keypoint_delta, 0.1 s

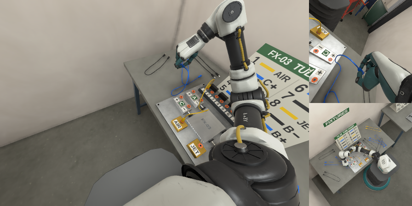R 155 314 423, -1 98 21, -91 8 -42, 2, tips 18 35 107, 19 57 108, 6 45 62, -10 43 56, -22 42 51. Base. Head -27 48. Camera 487, 6 84 55, 100 -7 0

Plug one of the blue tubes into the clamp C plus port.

R510502498495507453503503459t501508497i501492496m500500500r500500500l501499501 B500500500
